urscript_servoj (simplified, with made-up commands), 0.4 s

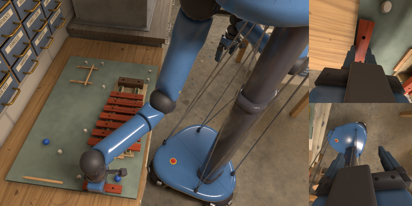R joints 4 -40 142 0 -102 1, 195 -223 127, 0 0 -100, -7 -100 0, 94. L joints 98 12 81 0 -93 -53, 18 645 35, 0 0 -100, 71 -70 0, 29. Torso joints 770. Base. Camera -307 695 930, 46 -41 -79, -62 -79 4
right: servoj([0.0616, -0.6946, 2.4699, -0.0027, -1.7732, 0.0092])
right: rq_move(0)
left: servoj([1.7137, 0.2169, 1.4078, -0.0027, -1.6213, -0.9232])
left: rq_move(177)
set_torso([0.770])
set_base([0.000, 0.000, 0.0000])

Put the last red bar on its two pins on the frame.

right: servoj([0.0607, -0.6936, 2.4694, -0.0028, -1.7740, 0.0101])
left: servoj([1.6434, 0.2281, 1.5478, -0.0581, -1.7763, -0.8515])
left: rq_move(255)
set_base([0.000, 0.000, 0.0001])
